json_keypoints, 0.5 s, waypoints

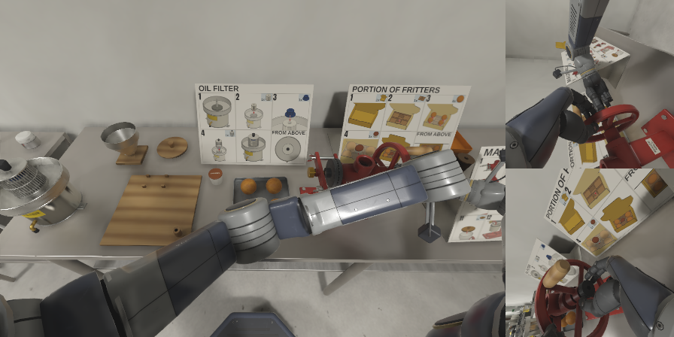R 501 -427 989, 13 99 -7, 85 -15 -50, 36, tips 15 21 124, 24 72 125, 6 73 125, -10 40 65, -22 40 57. L 442 -393 1055, 68 -1 -73, 1 100 0, 12, tips 16 -33 124, 24 -60 125, 7 -60 124, -10 -43 56, -22 -42 51. Base. Head 0 50. Camera 111 -4 1477, 64 0 -77, 0 -100 0
{"right": {"points": [485.5, -546.0, 997.9, 477.5, -423.1, 1003.5, 525.4, -431.6, 975.4], "thumb": [14.9, 21.1, 124.3], "index": [23.7, 72.2, 125.2], "middle": [6.4, 72.5, 125.2], "ring": [-9.7, 40.1, 64.7], "little": [-21.8, 40.0, 57.4]}, "left": {"points": [360.2, -392.5, 1143.1, 441.8, -377.3, 1055.0, 441.5, -409.5, 1055.0], "thumb": [15.9, -33.0, 124.0], "index": [24.1, -60.0, 125.1], "middle": [7.5, -60.3, 124.4], "ring": [-9.8, -42.9, 56.0], "little": [-21.8, -41.6, 50.9]}, "base": [0.0, 0.0, 0.000], "head": [0.002, 0.871]}

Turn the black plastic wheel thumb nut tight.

{"right": {"points": [483.5, -546.2, 985.7, 475.0, -423.2, 985.9, 530.2, -432.1, 987.6], "thumb": [14.4, 21.0, 124.3], "index": [23.7, 72.1, 125.2], "middle": [6.5, 72.8, 125.1], "ring": [-9.5, 40.4, 66.1], "little": [-21.7, 39.8, 58.9]}, "left": {"points": [359.3, -392.2, 1144.7, 440.8, -383.3, 1056.5, 440.6, -403.3, 1056.6], "thumb": [19.2, -61.0, 112.0], "index": [21.2, -44.0, 118.6], "middle": [5.4, -45.9, 117.0], "ring": [-10.0, -42.7, 55.9], "little": [-21.1, -40.8, 51.6]}}
